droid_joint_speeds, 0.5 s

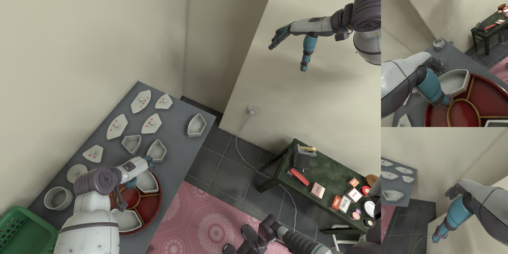R joints 92 67 -33 127 -107 100 -133, 597 -327 408, 0 0 -100, 100 0 0, 119, tips 21 -14 152, 30 130 154, 6 130 155. L joints 85 68 -67 101 107 -61 -53, 656 329 79, -1 -1 -100, -25 97 0, 71, tips 21 -13 153, 34 -105 155, 9 -105 155. Torso joints 454. Base. Camera 396 352 898, 34 -35 -87, -64 -77 7

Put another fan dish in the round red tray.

[0.00, 0.00, 0.00, 0.00, 0.00, 0.00, 0.00, 0.00, 0.000, 0.000, 0.000, 0.000, 0.000, 0.000, 0.000, 0.000, 0.000, -0.06, -0.02, -0.01, -0.04, -0.03, 0.05, -0.04, 0.53, 0.000, 0.000, 0.000, 0.000, 0.000, 0.000, 0.000, 0.000, 0.000, 0.000, 0.000, 0.000, 0.000]
